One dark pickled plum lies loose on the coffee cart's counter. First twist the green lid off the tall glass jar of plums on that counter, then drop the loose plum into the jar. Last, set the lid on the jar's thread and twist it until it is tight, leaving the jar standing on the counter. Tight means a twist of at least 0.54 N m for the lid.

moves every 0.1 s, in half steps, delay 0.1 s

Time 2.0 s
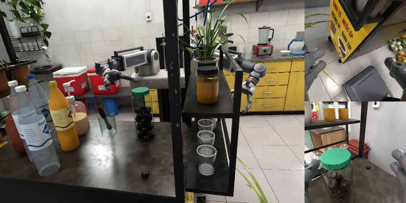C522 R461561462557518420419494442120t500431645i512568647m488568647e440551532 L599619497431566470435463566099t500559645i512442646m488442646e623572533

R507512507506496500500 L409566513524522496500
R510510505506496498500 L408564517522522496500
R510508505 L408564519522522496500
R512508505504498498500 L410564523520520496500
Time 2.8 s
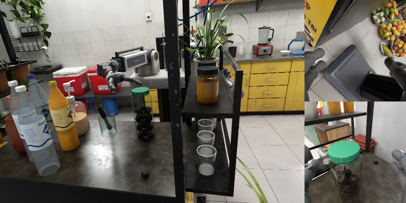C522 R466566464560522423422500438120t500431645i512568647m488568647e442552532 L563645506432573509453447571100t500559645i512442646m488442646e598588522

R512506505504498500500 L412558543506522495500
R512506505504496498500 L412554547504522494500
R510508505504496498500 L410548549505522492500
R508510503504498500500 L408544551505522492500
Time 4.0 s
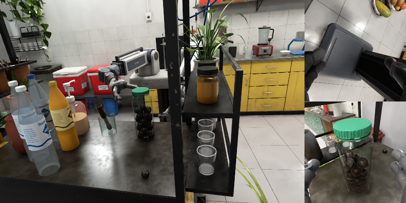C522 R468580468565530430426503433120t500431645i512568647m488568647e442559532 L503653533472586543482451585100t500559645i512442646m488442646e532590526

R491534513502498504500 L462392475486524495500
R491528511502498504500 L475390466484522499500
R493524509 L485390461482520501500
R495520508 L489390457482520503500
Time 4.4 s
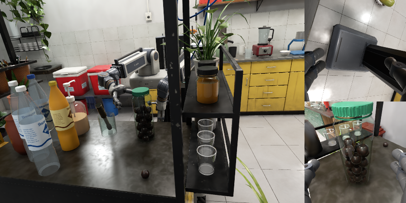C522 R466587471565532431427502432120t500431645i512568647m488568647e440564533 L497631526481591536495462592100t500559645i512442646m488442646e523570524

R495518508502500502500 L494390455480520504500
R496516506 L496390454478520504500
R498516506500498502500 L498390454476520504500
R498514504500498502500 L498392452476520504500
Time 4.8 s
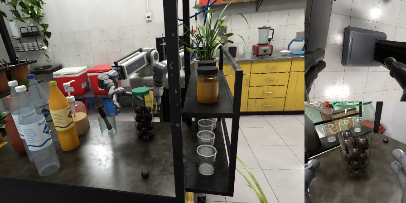C522 R465591472565533431427501432120t500431645i512568647m488568647e439566534 L496609516483596524510478597100t500559645i512442646m488442646e520551523

R498512504 L500392452473520506500
R500510504500500502500 L500392452471522506500
R500510504500500502500 L498392452469522506500
R500508502 L496392452469524506500
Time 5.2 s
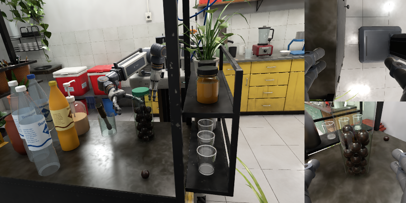C522 R464594472565533432427501431120t500431645i512568647m488568647e439568534 L495590508482598509523495597100t500559645i512442646m488442646e520537522

R500508500 L496392452468524503500
R502506500 L494392453466524503500
R502506500500498502500 L492394455464524503500
R502504500 L489396457462524503500
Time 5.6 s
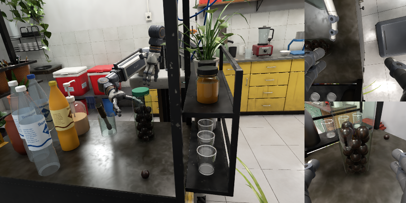C522 R464596472565534432428500431120t500431645i512568647m488568647e439570534 L493565496479597487541521589100t500559645i512442646m488442646e519516523

R504502498 L489406461462524503500
R504500498 L488420469468520501500
L492446479478514500500
hold
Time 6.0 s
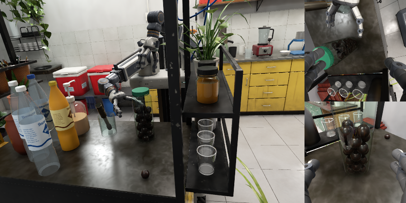C522 R465597472565534432428500431120t500431645i512568647m488568647e439570533 L490550489475592470552538576100t500559645i512442646m488442646e519507525

L502494498
hold
hold
hold
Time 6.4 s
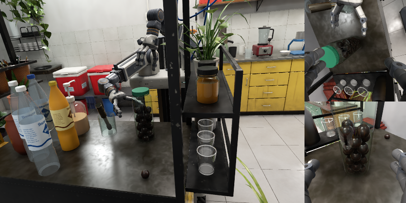C522 R465597472565534432428500431120t500431645i512568647m488568647e439570533 L490549489475592469553540574100t500559645i512442646m488442646e519505525

hold
R502496502 L502496502
hold
hold
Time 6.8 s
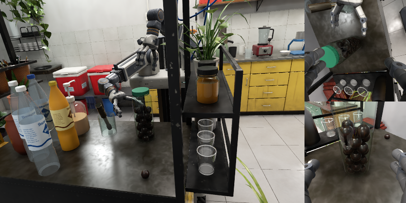C522 R465596472565534432428500431120t500431645i512568647m488568647e439570533 L490548489475592469553540574100t500559645i512442646m488442646e519505525

R504500498t500501500i500499500m500499500
R515510485t500506500i500495500m500495500
R528522472
R541530459i500496500m500496500
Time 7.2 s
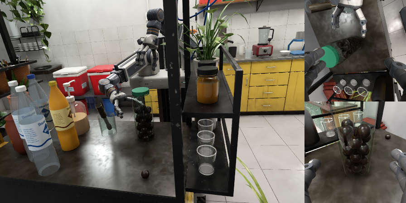C522 R468599469565534432428500431112t500435645i512564647m488564647e441572531 L490548489475592469553540574100t500559645i512442646m488442646e519505525

R548532452t500505502i500496501m500496501
R550528450t500499500i500499500m500499500
R544522455t500503501i500495501m500495501 L502498502
R535516465t500511501i500490501m500490501
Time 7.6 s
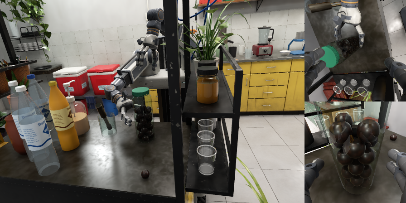C522 R476605460565534432428500431107t500437646i512561647m488561647e446576524 L490548489475592469553540574100t500559645i512442646m488442646e519505525

R526512476t500501500i500499500m500499500
R517506487t500497499i500504499m500504499
hold
Ri500504499m500504499
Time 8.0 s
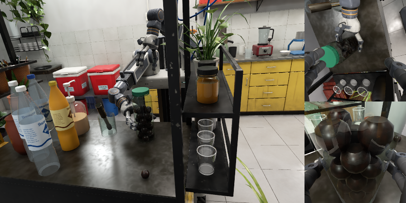C522 R481607455565534432428500431105t500438646i512561647m488561647e451579518 L490548489475592469553540574100t500559645i512442646m488442646e519505525

hold
Rt500507500i500496500m500496500
Ri500495500m500495500
Rt500505500i500495500m500495500 L502498502498500500500
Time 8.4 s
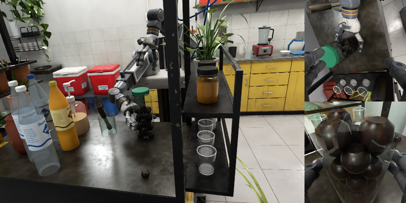C522 R481607455565534432428500431103t500440646i512560647m488560647e451579518 L490548489475592469553540574100t500559645i512442646m488442646e519505525

Ri500495500m500495500
Ri500495500m500495500 L500498502
Rt500501500i500495500m500495500
Rt500502500i500495500m500495500
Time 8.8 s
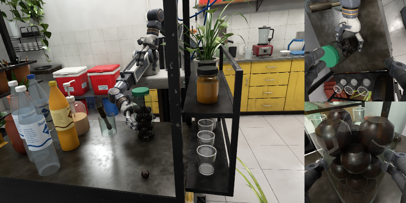C522 R481607455565534432428500431094t500443646i512554647m488554647e450579518 L490548489475591468553541574100t500559645i512442646m488442646e519505526

Rt500503500i500495500m500495500
Rt500504500i500495500m500495500
Rt500504500i500500501m500499500
Rt500504500i500501500
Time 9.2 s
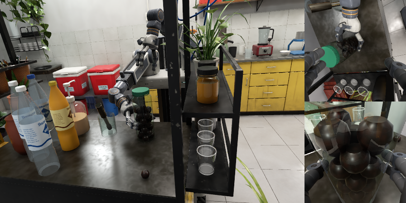C522 R481607455565534432428500431086t500447646i512550646m488550646e450579518 L490549489475591468553541574100t500559645i512442646m488442646e519505526

Rt500503500i500501500m500501500
Rt500503500i500501500
Rt500503500
Rt500499500i500499500m500499500
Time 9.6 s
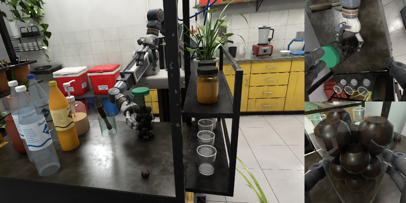C522 R481607455565534432428500431085t500450646i512552647m488551646e450579518 L490548489475591468553541574100t500559645i512442646m488442646e519505526

Rt500511500i500490500m500490500
Rt500524497i500480499m500480499
Rt500533494i500474498m500474498
R502494502 L500498498500504498500
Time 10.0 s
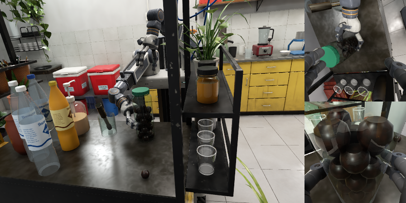C522 R481607455565534432428500431080t500452646i512549647m488549646e451579518 L490548489475591468553541574100t500559645i512442646m488442646e519505526

R508482501t500533494i500474498m500473498 L496504480497528486500
R516472499500498500500t500532494 L489508459496554474500
R534474497500496500500 L486512449497570466500
R544486498500496500500 L484512449497572466500
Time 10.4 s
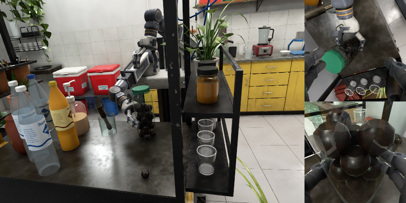C522 R483605455565535433428500430080t500452645i512549647m488549647e452577518 L489550483479594472575533557100t500559645i512442646m488442646e516505520

R538504499500496500500 L484514451498574470500
R522516502 L486512451500574472500
R508512503 L490510449500576472500
R502500502 L496508452502576474500
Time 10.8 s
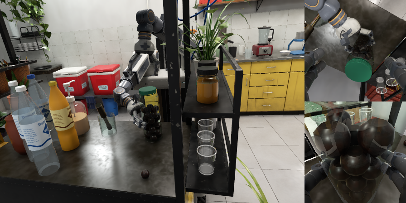C522 R490607454567535434430500429080t500452645i512549647m488549647e457578517 L485554471490598482599511502100t500559645i512442646m488442646e505504501

L502504452506578478500
L508500452507578483500
L512498453509580485500
L516498453509580487500
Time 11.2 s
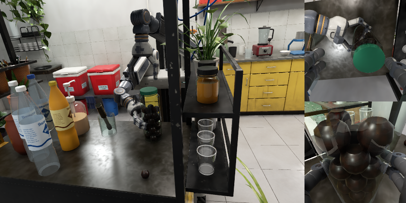C522 R490607454567535434430500429080t500452645i512549647m488549647e457578517 L486555462496599491589500455100t500559645i512442646m488442646e502503489

L518502457511576491500
L519506463511566493500
L514504479506542497500
hold
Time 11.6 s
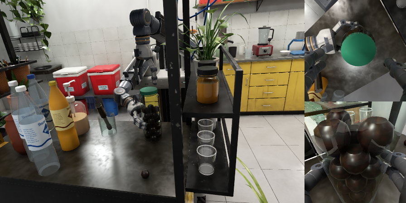C522 R490607454567535434430500429080t500452645i512549647m488549647e457578517 L490556453500600500554500416100t500559645i512442646m488442646e502503473

hold
hold
hold
hold
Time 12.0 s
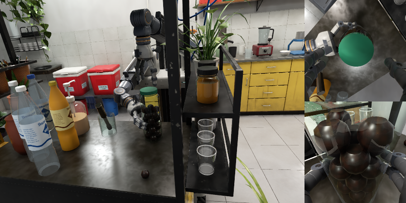C522 R490607454567535434430500429080t500452645i512549647m488549647e457578517 L490556453500600500553500415100t500559645i512442646m488442646e502503473

hold
L500494504
hold
hold
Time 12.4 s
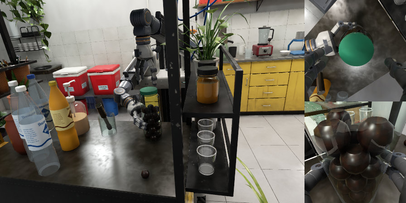C522 R490607454567535434430500429080t500452645i512549647m488549647e457578517 L490556453500600500553500415100t500559645i512442646m488442646e502503474

hold
L504526502t500497500i500502500m500502500
L506554500t500490501i500508501m500508501
L504562500t500496501i500503501m500503501
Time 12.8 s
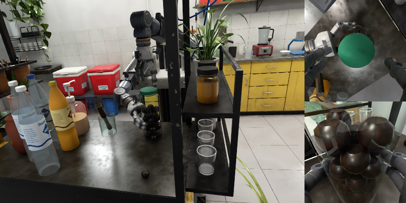C522 R490607454567535434430500429080t500452645i512549647m488549647e457578517 L490560453500600500553500415098t500557645i512443646m488443646e502505474

L502546502t500490501i500508501m500508501
L502526502t500502500i500501500m500501500
Lt500496500i500506500m500506500
Lt500505499i500497499m500497499
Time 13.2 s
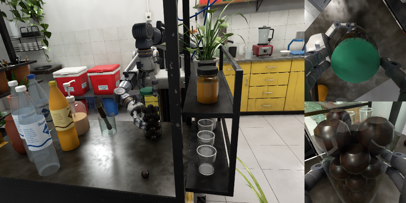C522 R490607454567535434430500429080t500452645i512549647m488549647e457578517 L491568452500600500553500415085t500551646i512449647m488449647e503514474

hold
Lt500499499i500503499m500503499
Lt500495500
Lt500494500i500505500m500505500
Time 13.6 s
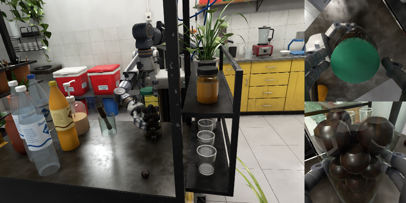C522 R490607454567535434430500429080t500452645i512549647m488549647e457578517 L491568452500600500553500415086t500552646i512449646m488449646e503514474

Lt500495500i500506500m500506500
Lt500498499i500506500m500506500
Lt500499500
Lt500499500i500505500m500505500
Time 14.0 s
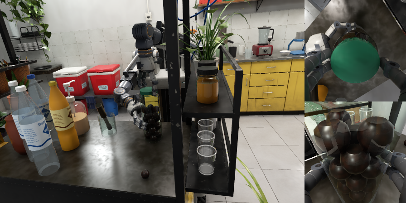C522 R490607454567535434430500429080t500452645i512549647m488549647e457578517 L491568452500600500553500415074t500547645i512456646m488456646e503514474

Lt500497500i500501500m500501500
Lt500496500
Lt500496500i500504500m500504500
Lt500484499i500515499m500515499
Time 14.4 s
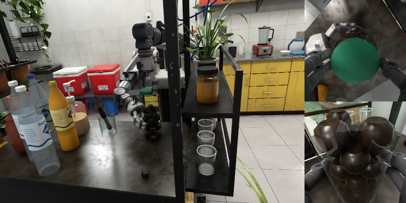C522 R490607454567535434430500429080t500452645i512549647m488549647e457578517 L491568452500600500553500415072t500546645i512457646m488457646e503514474

Lt500473496i500524497m500524497
Lt500469494i500526496m500526496
L502496502500492500500t500467492i500527495m500527495
L502496502500484500500m500526495
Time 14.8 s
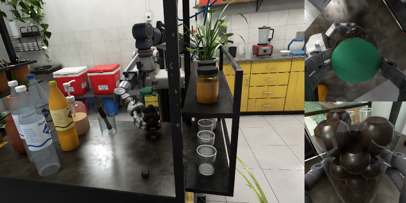C522 R490607454567535434430500429080t500452645i512549647m488549647e457578517 L490568452500600500554500416068t500544646i512459647m488460647e503514474

L502496502500474500500
L502496502500466500500
L502496502500456500500
L502496502500446500500
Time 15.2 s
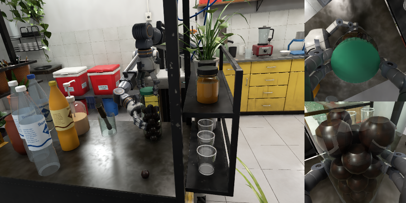C522 R490607454569535436432500427080t500453645i512550647m488550647e456579516 L490568452500600500570500429068t500544645i512459647m488459647e503514474

L502496504500430500500
L502496504500416500500
L502496502500400500500
L502496502500390500500
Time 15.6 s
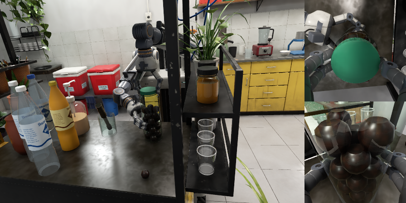C522 R490607454568535435431500428080t500453645i512549647m488549647e456578516 L490568453500600500595500468068t500544645i512459647m488459647e503514474

L502496502502386500500
L502496504502384500500
L502496504502384498500
L502496504500386498500
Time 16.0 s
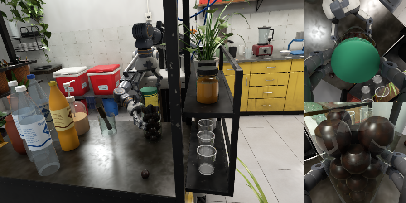C522 R490607454567535435430500428080t500453645i512549647m488549647e456578517 L490568452500600500588500547068t500544645i512459647m488459647e503514474

L502496504500386500500
L502494504500386500500
L502494504502386500500
L502496504502386500500
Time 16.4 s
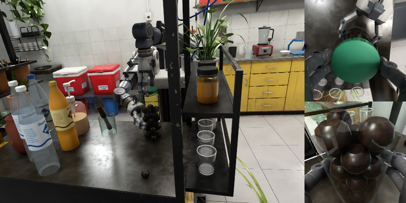C522 R490607454567535434430500428080t500453645i512550647m488549647e457578517 L490568452500600500526500597068t500544645i512459647m488459647e503514474

L502496504502384500500
L502494504502386500500
L502494504502386500500
L502494504502386500500
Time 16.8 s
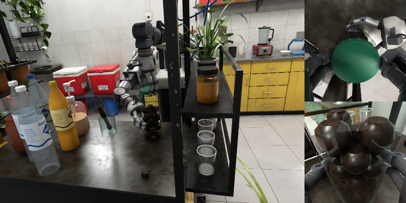C522 R490607454567535434430500428080t500453645i512549647m488549647e457578517 L491568452500600500438500579068t500544645i512459647m488459647e503513474

L502494504502386500500
L500494504502386500500
R500496502500500498500 L500494504502386500500
L502494504500386500500
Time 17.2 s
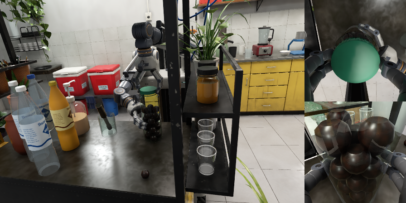C522 R489607454567535434430500428080t500453645i512550647m488549647e457578517 L490568452500600500402500519068t500544645i512459647m488459647e502513474

L502494504500386500500
L502494504500388502500
L502494504500408502500
L502494502500432500500
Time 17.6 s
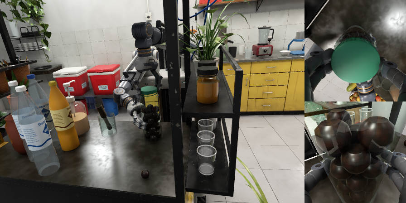C522 R489607454567534434430500428080t500453645i512550647m488549647e456579517 L490567452500600500422500438068t500544645i512459647m488459647e502513474

L502488502500462500500
L502484502
L502486504
hold
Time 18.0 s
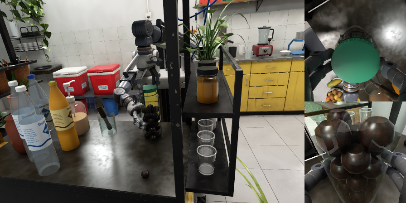C522 R489607454567534434430500428080t500453645i512550647m488549647e456579517 L491565452500600500434500425068t500544645i512459647m488459647e502512474

hold
hold
R502500502t500516499i500486499m500486499 L505480514
Rt500499500i500500501m500500501 L512464531498502502500
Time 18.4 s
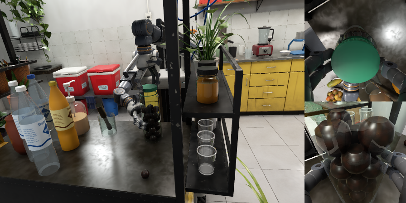C522 R489607454567534434430500428080t500453645i512550647m488549647e456579517 L491565453500600500433500426068t500544645i512459647m488459647e502511474

R502498502t500499500i500502500m500502500 L519462560494504503500
Rt500498500i500503500m500503500 L527472583494506505500
Rt500497500i500503500m500503500 L534482599492508505500
R500498504t500490500i500508500m500508500 L536488603492508505500
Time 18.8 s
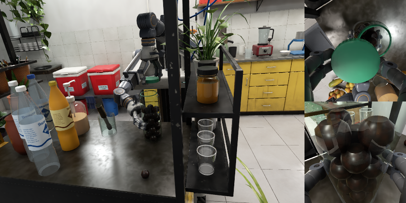C522 R489607454567534434430500428085t500450645i512552647m488552647e456579517 L495559466497600496431495428068t500544645i512459647m488459647e507507486

R485492517500500502500t500488500i500509500m500509500 L534494601492508503500
R467486529497500508500t500491500i500505499m500505499 L530498595494508503500
R449488538492500521500 L528500581494506503500
R439496537487498537500 L521500562496504504500
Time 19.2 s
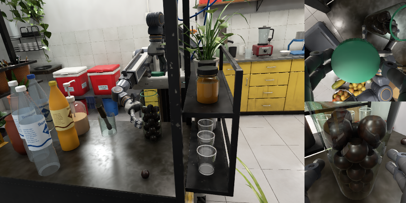C522 R483606459565537434430494429103t500439645i512560647m488559647e453576522 L502558488493599489427488433068t500544645i512459647m488459647e519508513

R440500523486498549500 L511498533
R447502506485498555500m500501500 L503498512
R455496488485498557500
R460490477487500557500 L502498500
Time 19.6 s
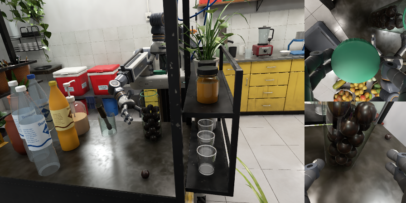C522 R473607461552550430438466429104t500439645i512559646m488560646e451571526 L503558492492599488427486433068t500544645i512459647m488459647e521509518

R462482453492506550500
R464478431497514540500
R471480409501524518500
R482486396504530498500
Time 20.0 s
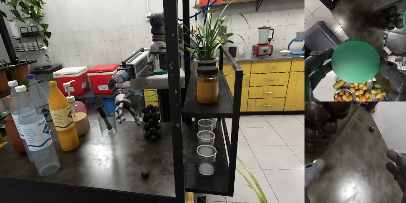C522 R463604447528560425447445436104t500439645i512560646m488560646e455563516 L503558492492599489427487433068t500544645i512459647m488459647e521509518

R499494390507532485500
R517504391508530477500
R535516396508524473500
R548528404508518473500
